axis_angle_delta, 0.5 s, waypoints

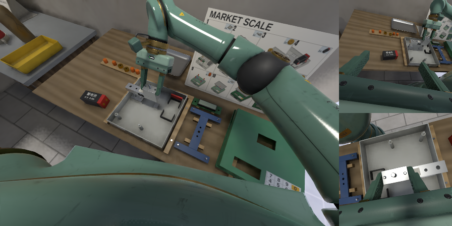R 411 128 132, -54 13 -83, 25 97 -1, 52. L 199 498 305, 77 -40 -50, -43 -90 5, 110. Base. Camera 166 13 462, 44 8 -90, 19 -98 0

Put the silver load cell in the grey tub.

right position: 0.3 0.4 -0.4; rotation: 0.88 0.16 -0.45 0.8; gripper: 4.2
left position: 0.0 -0.1 0.0; rotation: -0.06 -0.88 -0.47 0.1
base: 0.0 0.0 0.0
